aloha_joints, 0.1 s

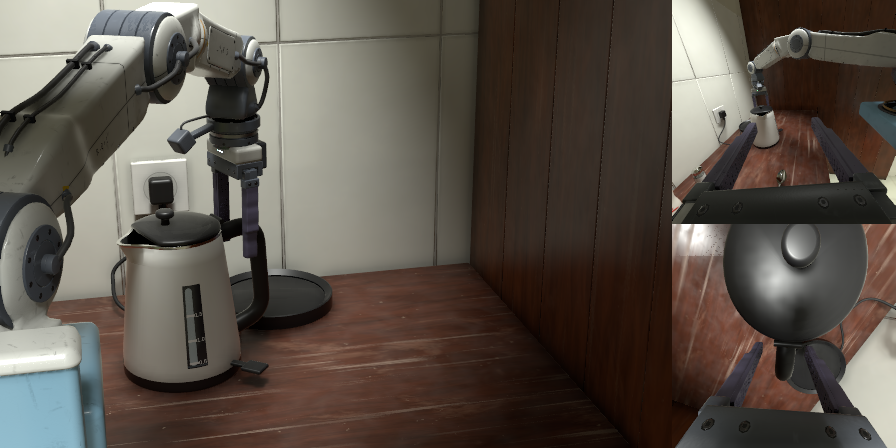R joints 27 67 43 1 71 41, 814 -454 162, -1 2 -100, 93 37 0, 61. L joints 15 32 144 86 86 5, 577 14 327, 19 -98 -7, -98 -19 2, 80. Torso joints 804. Camera -587 -282 705, 92 -20 -35, -22 -98 -1
[0.263, 0.562, 2.518, 1.498, 1.505, 0.079, 1.00, 0.471, 1.168, 0.745, 0.010, 1.247, 0.714, 0.77, 0.804]

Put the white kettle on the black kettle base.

[0.263, 0.562, 2.518, 1.498, 1.505, 0.079, 1.00, 0.472, 1.212, 0.768, 0.013, 1.179, 0.711, 0.77, 0.804]
